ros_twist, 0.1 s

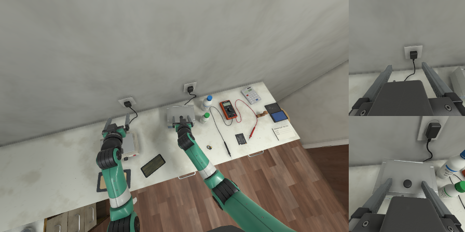R 495 -126 984, 70 -15 -70, -21 -98 0, 80. L 535 199 1111, 84 0 -54, 0 -100 0, 80. Base. Camera 254 -15 1686, 35 -10 -93, -27 -96 0

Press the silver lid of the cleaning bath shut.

right_twist: {linear: {x: 0.000, y: 0.000, z: 0.000}, angular: {x: 0.00, y: 0.00, z: 0.00}}
right_gripper: {position: 0.080}
left_twist: {linear: {x: 0.000, y: 0.000, z: 0.000}, angular: {x: 0.00, y: 0.00, z: 0.00}}
left_gripper: {position: 0.080}
cmd_vel: {linear: {x: 0.000, y: 0.000}, angular: {z: 0.00}}
